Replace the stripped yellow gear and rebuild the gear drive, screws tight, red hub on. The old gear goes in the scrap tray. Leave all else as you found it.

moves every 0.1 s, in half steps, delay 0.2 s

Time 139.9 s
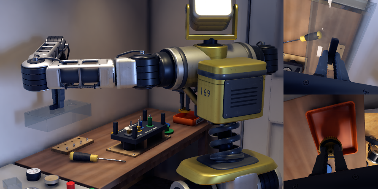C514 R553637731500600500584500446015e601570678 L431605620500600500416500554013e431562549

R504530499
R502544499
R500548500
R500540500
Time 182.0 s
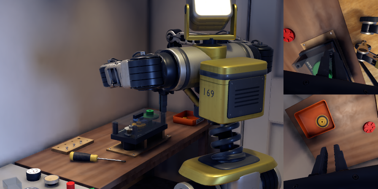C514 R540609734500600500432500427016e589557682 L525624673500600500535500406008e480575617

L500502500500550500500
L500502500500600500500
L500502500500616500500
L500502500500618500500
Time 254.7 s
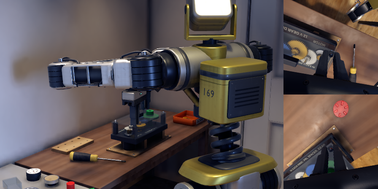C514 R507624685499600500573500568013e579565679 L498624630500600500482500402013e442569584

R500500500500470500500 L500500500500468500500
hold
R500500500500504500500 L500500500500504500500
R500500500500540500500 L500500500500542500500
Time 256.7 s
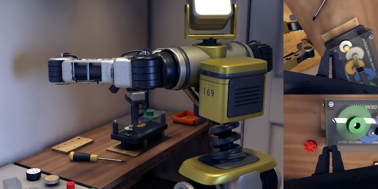C514 R507624685500600500447500415008e579568679 L498624630500600500493500600008e442564585

R500500500500618500500 L500500500500618500500
R500500500500618500500 L500500500500618500500
R500500500500618500500 L500500500500616500500
R500500500500618500500 L500500500500616500500e501486502
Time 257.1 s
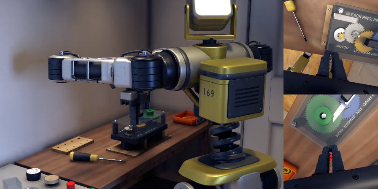C514 R507624685500600500401500489008e579568679 L498624630500600500574500567008e442563585

R500500500500616500500 L500500500500618500500
R500500500500616500500 L500500500500618500500
R500500500500614500500 L500500500500614500500
R500500500500578500500 L500500500500578500500
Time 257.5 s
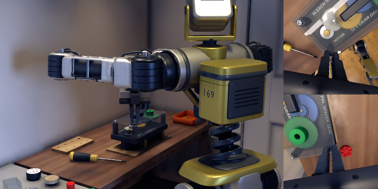C514 R507624685500600500429500570008e579569679 L498624630500600500599500485008e442562585

R500500500500532500500 L500500500500532500500
hold
hold
R500500500500500500510 L500500500500500500510
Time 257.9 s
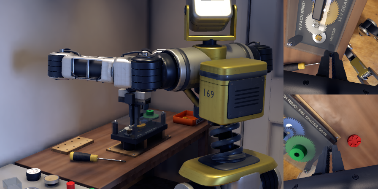C514 R507624685500600500458500591008e579570679 L498624630500600500587500452008e442561585

R500500500500500500505 L501500502500500500505
hold
L500500500
R500500500500496500500 L499500498500496500500
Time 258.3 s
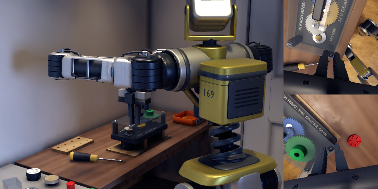C514 R507624685500600500458500591013e579570679 L498624630500600500587500452013e442561585

R500500500500458500500 L500500500500458500500
R500500500500412500500 L500500500500412500500
R500500500500390500500 L500500500500388500500
R500500500500384500500 L500500500500384500500e500500500
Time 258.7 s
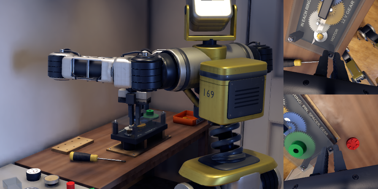C514 R507624685500600500431500572013e579569679 L498624630500600500598500483013e442562585

R500500500500382500500 L500500500500382500500
R500500500500382500500 L500500500500382500500
R500500500500382500500 L500500500500382500500
R500498500500382500500 L498500501500382500500
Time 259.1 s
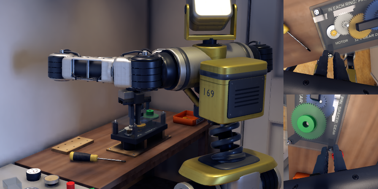C514 R507624685500600500400500492013e579568679 L498624630500600500575500566013e442563585

R500498500500382500500 L500500500500382500500
R500500500500382500500 L500500500500382500500e500502500
R500500500500382500500 L500500500500382500500
R500500500500382500500 L500500500500382500500
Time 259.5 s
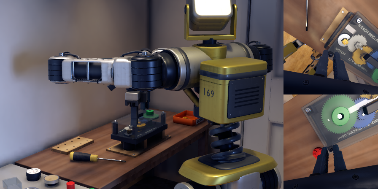C514 R507624685500600500444500417013e579567679 L498624630500600500495500600013e442564585

R500500500500382500500 L500500500500382500500
R500500500500382500500 L500500500500382500500
R500500500500382500500 L500500500500382500500e497502497
R500500500500382500500 L500500500500384500500
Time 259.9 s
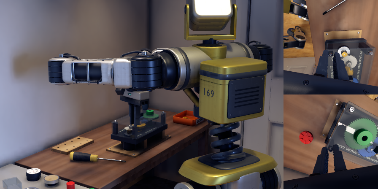C514 R507624685500600500530500405013e579566679 L498624630500600500419500559013e442566585

R500500500500382500500 L500500500500384500500
R500500500500382500500 L500500500500382500500
R500500500500382500500 L500500500500382500500
R500500500500382500500 L500500500500382500500
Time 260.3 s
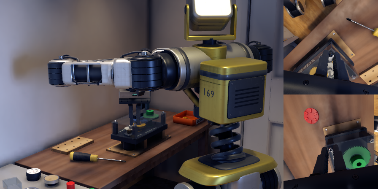C514 R507624685500600500593500465013e579566679 L498624630500600500403500474013e442567584

R500500500500382500500 L500500500500382500500e499504498
R500500500500382500500 L500500500500382500500
R500500500500384500500 L500500500500382500500
R500500500500386500487 L500500500500386500487
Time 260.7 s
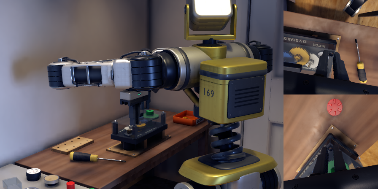C514 R507624685500600500586500551013e579565679 L498624630501600500460501408013e442569584

R500500500500422500500 L500500500500422500500
R500500500500470500500 L501500502500468500500
hold
R500500500500502500500 L501500502500504500500
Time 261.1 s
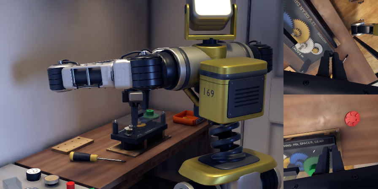C514 R507624685499600500545500589008e579565679 L498624630500600500517500401008e442571584

R500500500500540500500 L501500502500542500500
R500500500500588500500 L501500502500590500500e499486502
R500500500500612500500 L501500502500612500500
R500500500500618500500 L500500500500616500500
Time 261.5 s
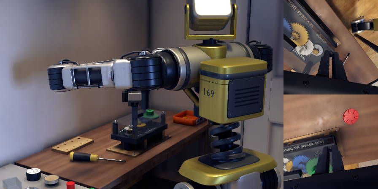C514 R507624685499600500571500570008e579565679 L498624630500600500484500401008e442569584

R500500500500618500500 L500500500500618500500
R500500500500618500500 L500500500500618500500
R500500500500618500500 L500500500500618500500
R500500500500618500500 L500500500500618500500e501490502
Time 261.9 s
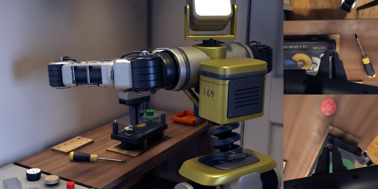C514 R507624685500600501599500488008e579566679 L498624630500600500413500450008e442568585

R500500500500618500500 L500500500500618500500
R500500500500618500500 L500500500500618500500
R500500500500618500500 L500500500500618500500
R500500500500618500500e500496500 L500500500500618500500
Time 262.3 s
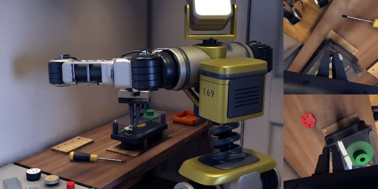C514 R507624685500600500553500415008e579567679 L498624630500600500407500537008e442566585

R500500500500618500500 L498500501500618500500
R500500500500616500500 L498500501500618500500e498488499
R500500500500616500500 L498500501500618500500
R500500500500618500500 L498500501500618500500
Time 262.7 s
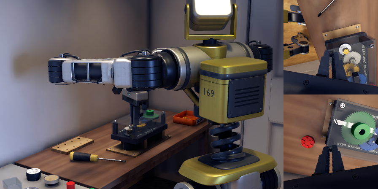C514 R507624685500600500467500406008e579566679 L498624630500600500471500596008e442565585

R500500500500618500500 L498500501500618500500
R500500500500618500500 L498500501500618500500
R500500500500618500500 L498500501500616500500
R500500500500618500500 L499500502500616500500e501488502
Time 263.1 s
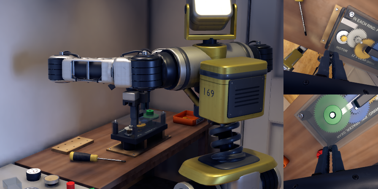C514 R507624685500600500406500467008e579567679 L498624630500600500557500582008e442564585

R500500500500618500500 L499500502500618500500
R500500500500618500500 L499500502502618499500
R500500500500618500500 L499500502502618499500
R500500500500616500500 L499500502502614499500
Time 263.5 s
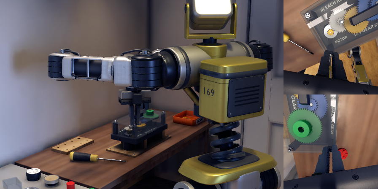C514 R507624685500600500415500553008e579568679 L498624630500600500600500507008e442562585

R500500500500580500500 L501500502501578502500
R500500500500532500500 L501500502501530502500
L501500502502506499500
hold
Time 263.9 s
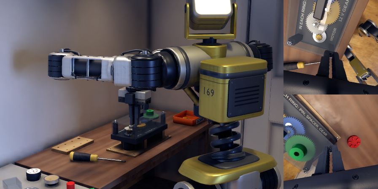C514 R507624685499600500458500591008e579569679 L498624630500600500588500452008e442561585

hold
R500500500499500498510 L501500502500498500510
R500500500499500498505 L501500502500498500505
hold
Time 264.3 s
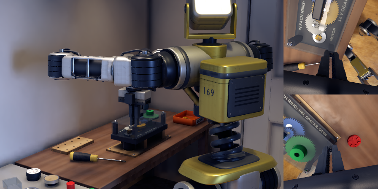C514 R507624685500600500458500591018e579569678 L498624630500600500588500452018e442562585

hold
L500500500500498500500
L500500500500460500500
L500500500500412500500
L500500500500388500500e498500499
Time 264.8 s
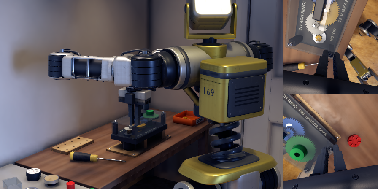C514 R507624685500600500458500591013e579569678 L498624630500600500590500456013e442562585

L500500500500384500500
R500500500 L500498500500382500500
L500498500500382500500
L499502498500382500500
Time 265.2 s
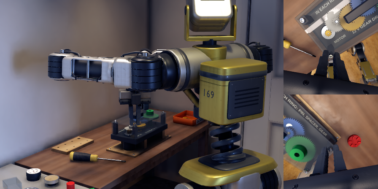C514 R507624685500600500458500591013e579570678 L498624630500600500593500537013e442562585

L500502500500382500500
L500500500500382500500e500500500
L500498500500382500500
L500500500500382500500
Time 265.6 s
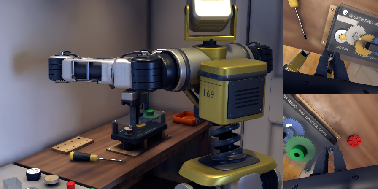C514 R507624685500600500458500591013e579570678 L498624630500600500529500596013e442564585

L500500500500382500500
L500500500500382500500
L500500500500382500500
L500500500500382500500
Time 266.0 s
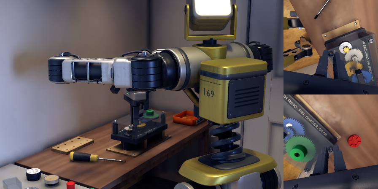C514 R507624685500600500458500591013e579570678 L498624630500600499443500582013e442565585

L500500500500382500500e499504498
L500500500500382500500
L500500500501382502500
L500500500501384502500
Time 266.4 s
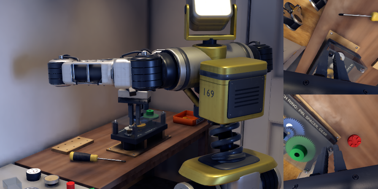C514 R507624685500600500458500591013e579569678 L498624630501600500400501507013e442567585

L500500500500384500500e502504501
L500500500500382500500
L500500500500382500500
L500500500500382500500
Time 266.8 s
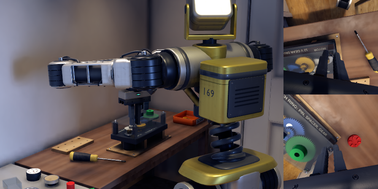C514 R507624685500600500458500591013e579569678 L498624630500600500432500427013e442568584

L500500500500384500487
L500502500500422500500e500500500
L501500502500470500500
hold
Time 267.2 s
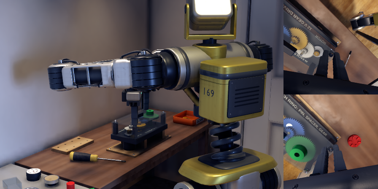C514 R507624685500600500458500591013e579569678 L498624630500600500511500401007e442570584

L500500500500504500500
L500500500500542500500
L500500500500588500500
L500500500500612500500
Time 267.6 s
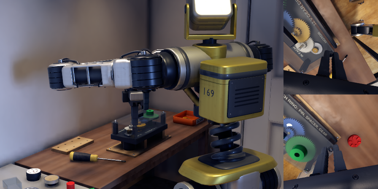C514 R507624685500600500458500591013e579569678 L498624630500600500512500401007e442569584

L500500500500616500500
L500500500500618500500
L500500500500618500500
L500500500500618500500
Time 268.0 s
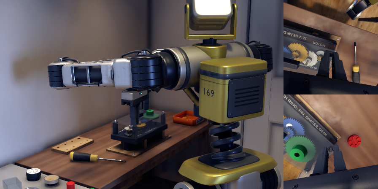C514 R507624685500600500458500591013e579569678 L498624630500600500434500425007e442568584

L500500500500618500500e498486501
L500500500500618500500
L500500500500618500500
L500502500500618500500
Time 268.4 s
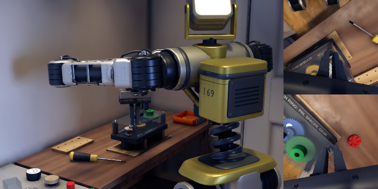C514 R507624685500600500458500591013e579569678 L498624630500600500400500505007e442566585

L500502500500618500500
L500502500500616500500
L500500500500618500500
L498500501500618500500e501486502
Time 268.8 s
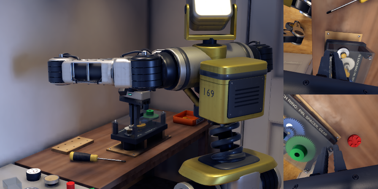C514 R507624685500600500458500591013e579569678 L498624630500600500441500581007e442565585

L498502501500618500500
L498500501501618502500
L498500501501618502500
L498500501500618500500
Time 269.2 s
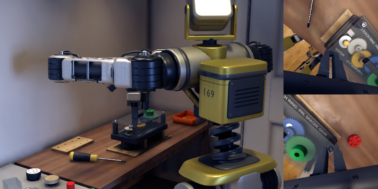C514 R507624685500600500458500591013e579570678 L498624630500600500526500596007e442563585

L499500502500618500500
L499500502500616500500
L499500502500616500500e501490502
L500502500500618500500
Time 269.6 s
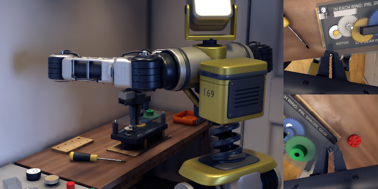C514 R507624685500600500458500591013e579570678 L498624630500600500592500540007e442563585

L500502500501616502500
L499500498501580502500
L499500498500532500500
hold
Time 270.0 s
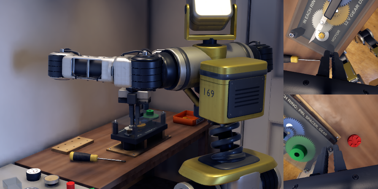C514 R507624685500600500458500591013e579569678 L498624630500600500591500458007e442561585

hold
L500500500500500500510
L500500500500500500509
hold
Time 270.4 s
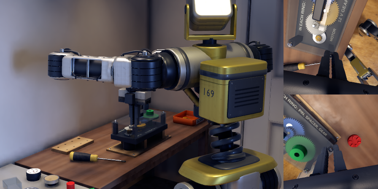C514 R507624685500600500458500591013e579569678 L498624630500600500588500452012e442561585

hold
L500500500
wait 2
L496484499
L493470496500494500500
L488474495500466500500
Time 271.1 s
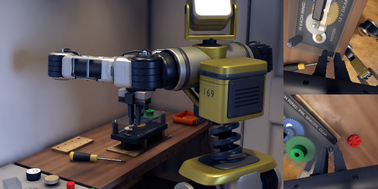C514 R507624685500600500458500591013e579569678 L498623630500600500588500452016e442561585

L486488493500434500534
L483494490500410500500e491494482
L478498489500398500500e490492478
L476500488500394500500
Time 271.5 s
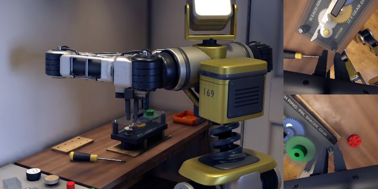C514 R507624685500600500458500591013e579569678 L494619629500600500600500495016e440559581

L474500488499392498500
L474500488500392500500
L474502486500394500500
L472502487500394500500e490500472
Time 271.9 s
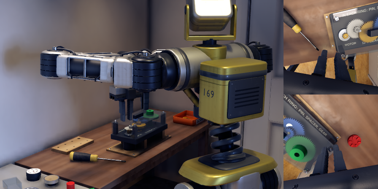C514 R507624685500600500458500591013e579570678 L489619626500600500572500569048e438559576

L472504487500392500500e490500470
L474508486500392500500e493502473
L474508486500394500500e493504473
L474508488500394500500e493502473
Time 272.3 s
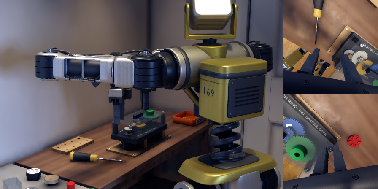C514 R507624685500600500458500591013e579569678 L483620623500600500499500600050e435560569

L476510488500392500500
L476512488500392500500
L474514488500392500500
L474514488500392500500
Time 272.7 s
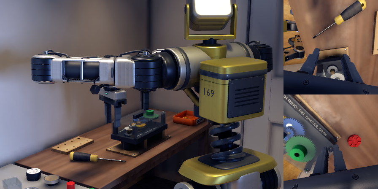C514 R507624685500600500458500591013e579569678 L477622620500600500426500568050e434561563

L474514488500394500500e498506476
L474514488500394500500e498502476
L474516488500392500500e497504474
L474516488500392500500e497504472
